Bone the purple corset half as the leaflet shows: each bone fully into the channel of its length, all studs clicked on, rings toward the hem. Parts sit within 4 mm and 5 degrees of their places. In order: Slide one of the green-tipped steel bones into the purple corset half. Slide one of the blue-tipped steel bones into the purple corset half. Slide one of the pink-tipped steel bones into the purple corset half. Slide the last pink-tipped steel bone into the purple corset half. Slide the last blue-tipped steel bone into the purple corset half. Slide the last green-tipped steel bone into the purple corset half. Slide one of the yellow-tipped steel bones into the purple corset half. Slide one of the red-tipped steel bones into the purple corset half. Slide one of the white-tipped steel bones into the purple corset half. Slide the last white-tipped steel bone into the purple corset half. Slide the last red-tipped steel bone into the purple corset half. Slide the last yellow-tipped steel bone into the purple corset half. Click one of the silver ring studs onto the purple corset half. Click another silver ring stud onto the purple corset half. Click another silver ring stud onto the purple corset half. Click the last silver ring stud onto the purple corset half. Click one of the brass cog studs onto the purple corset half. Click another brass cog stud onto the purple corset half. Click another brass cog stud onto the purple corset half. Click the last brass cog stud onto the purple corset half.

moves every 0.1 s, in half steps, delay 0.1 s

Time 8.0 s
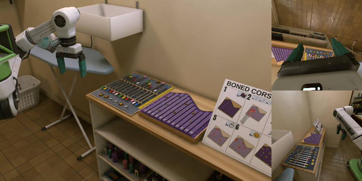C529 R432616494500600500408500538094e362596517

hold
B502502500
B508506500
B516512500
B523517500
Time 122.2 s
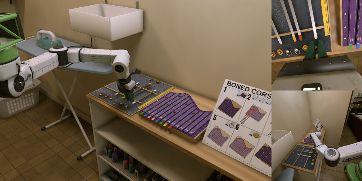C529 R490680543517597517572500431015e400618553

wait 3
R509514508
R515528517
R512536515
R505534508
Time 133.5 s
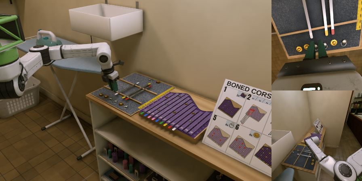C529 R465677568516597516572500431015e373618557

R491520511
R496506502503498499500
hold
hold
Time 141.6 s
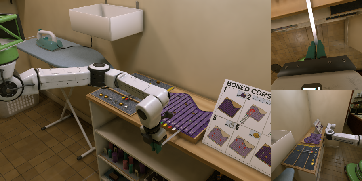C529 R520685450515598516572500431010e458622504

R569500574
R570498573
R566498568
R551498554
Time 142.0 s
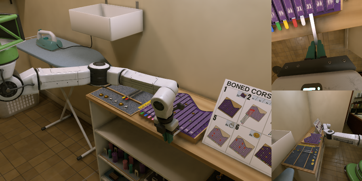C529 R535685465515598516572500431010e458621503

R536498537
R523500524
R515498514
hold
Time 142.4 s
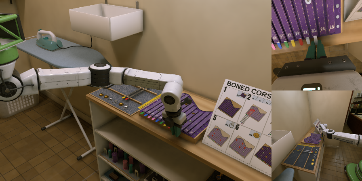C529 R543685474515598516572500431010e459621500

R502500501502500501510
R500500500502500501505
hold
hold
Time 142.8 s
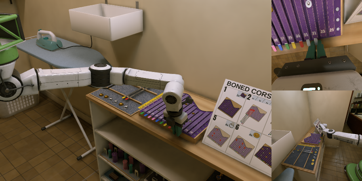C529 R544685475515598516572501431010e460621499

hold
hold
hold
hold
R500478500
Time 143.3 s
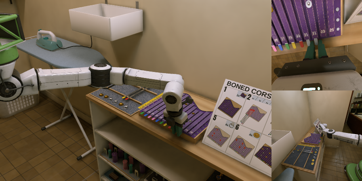C529 R544685475515598516572501431015e460621499

R495458504
R478452527
R458464551e465478575
R442480572
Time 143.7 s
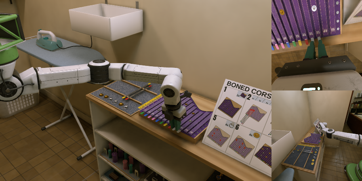C529 R541678479515597516572500431015e458618503

R434492581500500500500
R429500585
R429500585500500500500e431498587
R430498584
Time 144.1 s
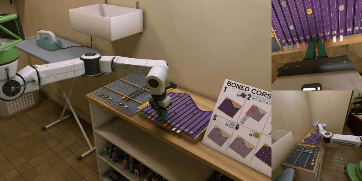C529 R525676498516597517572500431015e443617527

R432498585
R432500585
R429500585500500500500
R429500585e417496556
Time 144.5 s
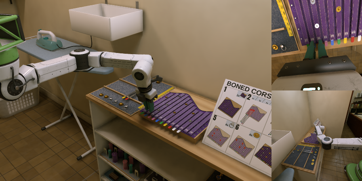C529 R511676516516597517572500431015e426617541

R430500584
R432500585
R430500584
R432498585
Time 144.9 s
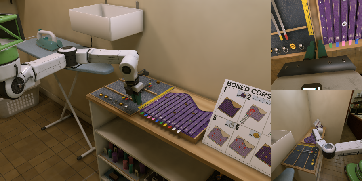C529 R498676532516597517572500431015e413617549

R432498585
R434500581e420498522
R440506573e427494518
R458516551e451506509
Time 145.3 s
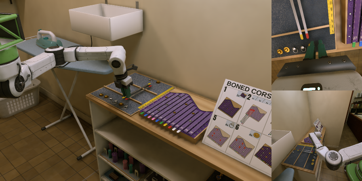C529 R484676549516597517572500431015e395618555

R477526528e472518503
R492518509e490510501
hold
R500498500503500499500
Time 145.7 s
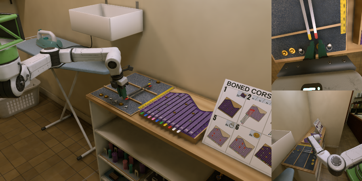C529 R480680554516597517572500431015e388620556

hold
R500500500500500500500
hold
hold
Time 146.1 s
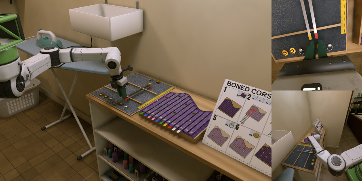C529 R480680554516597517572500431015e388619556

hold
R508514505
R516530512
R516536512
R507532507
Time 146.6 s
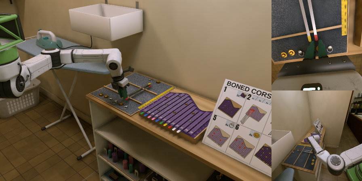C529 R482684556516597517572500431015e391622555

R501524503
R500516500
hold
R500502500
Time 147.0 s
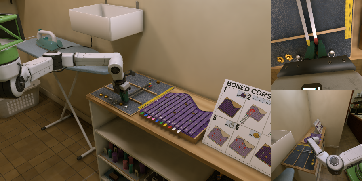C529 R482689557516597517572500431015e391625555

hold
R500498500500500500485
hold
hold
R500500500
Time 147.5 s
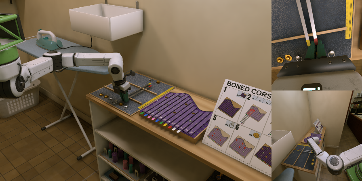C529 R482689557516597517572500431011e391625555

hold
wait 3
R500478500
R500458500
R500446500
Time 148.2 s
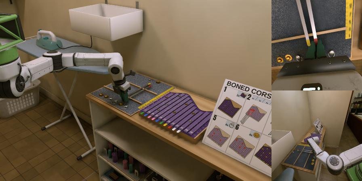C529 R482687557516597517572500431010e391624555

R498454499
R500470500
hold
R500498500
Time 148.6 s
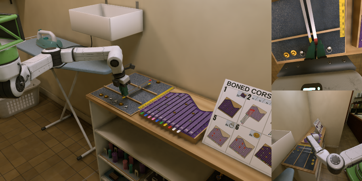C529 R482678557516597517572500431010e391620556

hold
hold
hold
R505500477e510490499
R512500451e518490497
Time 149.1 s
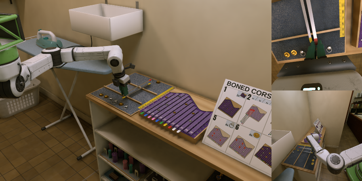C529 R482678556516597517572500431010e391619556

R520498420
R524496402
R526496391
R527496389
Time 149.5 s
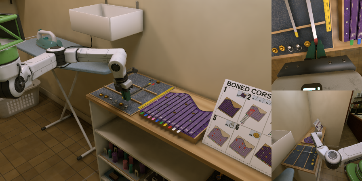C529 R487678536516597517572500431010e400618554

R528498388
R527498387499500502500e572496472
R527498387e575494467
R527496387e576496463
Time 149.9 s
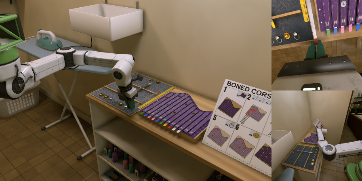C529 R492677516516597517572500431010e411618550

R528498388498500499500
R528496388
R527498387
R527498387
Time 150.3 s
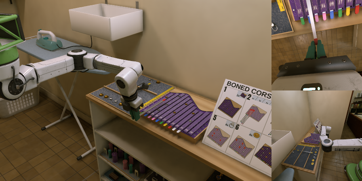C529 R498677492516597516572500431010e427619541

R528498388499500502500e577496430
R528496388
R528496388
R526498388
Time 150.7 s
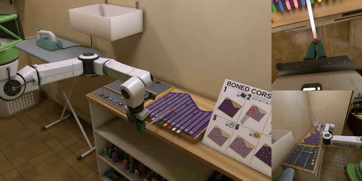C529 R504677468515598516572501431010e443618526

R527498387
R527498389
R525500393e547494411
R523506403498500499500
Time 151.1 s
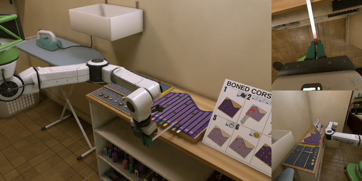C529 R510676445515598516572501431010e456619508

R516524434
R508542469
R503542492
R501528498
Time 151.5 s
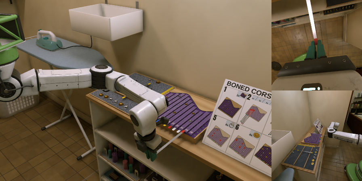C529 R513682433515598516572500431010e461621495

R500514500
hold
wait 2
R499498502
R501498503499502502500
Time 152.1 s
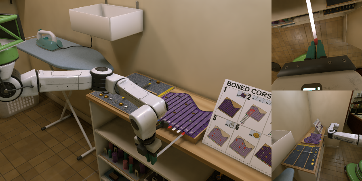C529 R513685433515598516572500431010e461623495

R506498506
R510500511
R514500516
R515500517
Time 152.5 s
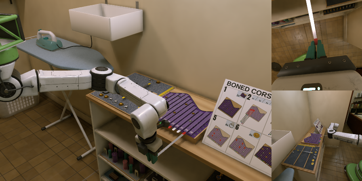C529 R514685434515598515572500430010e461623495

R511498509
hold
hold
hold
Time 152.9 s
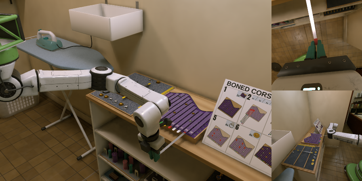C529 R516685436514598515572500431010e461623496

R514500516501500498500
R531500534
R553498555e498488511
R566498568
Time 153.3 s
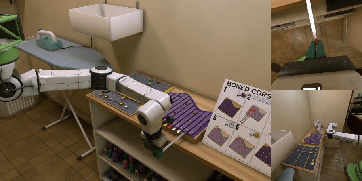C529 R522685443515598516572500431010e460623497

R574498578501500498500
R575500580
R576500579
R571500575
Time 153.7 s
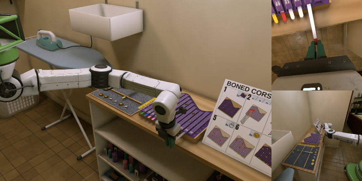C529 R536685457515598516572500431010e460622497

R559500561
R542500546
R528500527
R518498516
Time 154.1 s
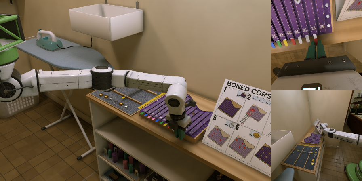C529 R547685469515598516572500431010e462621493

hold
R503500502500500500510
R500500500500500500505
hold
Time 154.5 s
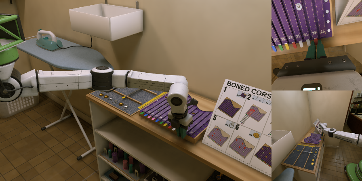C529 R548685471515598516572500431010e463621491

hold
hold
hold
hold
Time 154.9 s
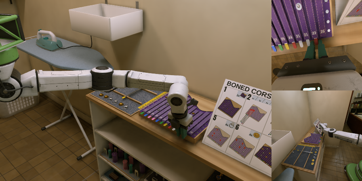C529 R548685471515598516572500431015e462621491

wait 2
R499478502
R496458507e499472513
R477454528
R455464552
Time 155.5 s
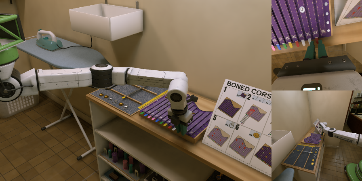C529 R547678473516598516572500430015e461617496

R440480573
R433490580500500500500
R428500584e437500602
R428500584
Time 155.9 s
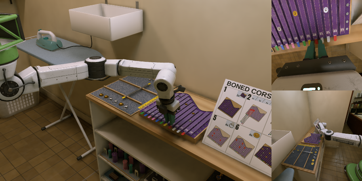C529 R535676487516597516572500430015e454617512

R429500585
R429500585
R429500585
R428500584e422500567
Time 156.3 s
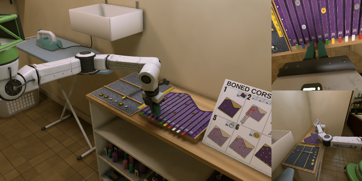C529 R520676505516597516572500430015e439618531

R428500584e421494561
R429498585502500501500
R430500584
R430498584
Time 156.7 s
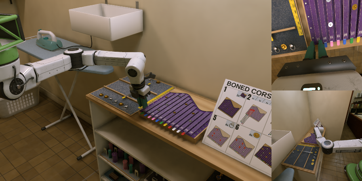C529 R503676525516597517572500430015e418618546

R429500583
R429500583500498500500e412500534
R430500584e410498530
R430500584500500500500e414500524
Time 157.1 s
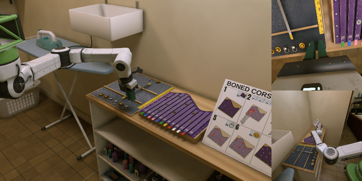C529 R490676540516597517572500431015e404619552

R433502580e420500518
R439504575
R458516551
R478524527
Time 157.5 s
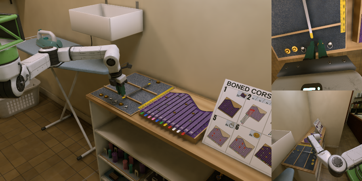C529 R477677556516597517572500431015e387619556

R492520509
hold
hold
hold
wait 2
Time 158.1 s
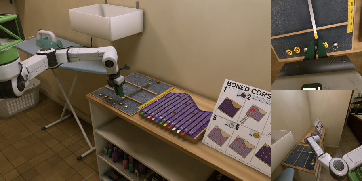C529 R475680558516597517572500431015e383621557

hold
R506514509
R514530516
R513536513
R507532507
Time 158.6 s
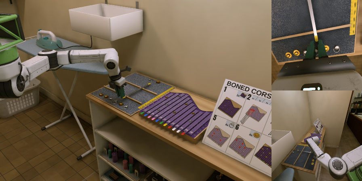C529 R477684560516597517572500431015e385623556

R502524504
R502516501
R501506498
hold
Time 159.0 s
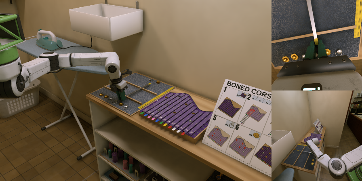C529 R478689561516597517572500431015e386626556

R498498499501500498485
R500498500
hold
hold
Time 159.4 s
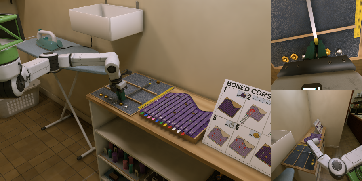C529 R478689561517597517572500431015e385626556

hold
hold
hold
hold
R500478500
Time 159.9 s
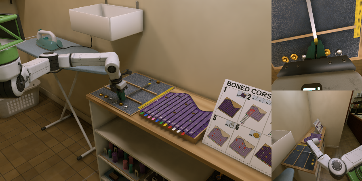C529 R478689561517597517572500431010e386626556

R500458500
R500448500
R498454499e502468504
R500470500
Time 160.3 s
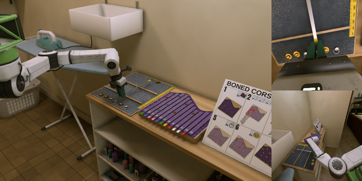C529 R478681561517597517572500431010e385621556

hold
hold
hold
hold
R505498477
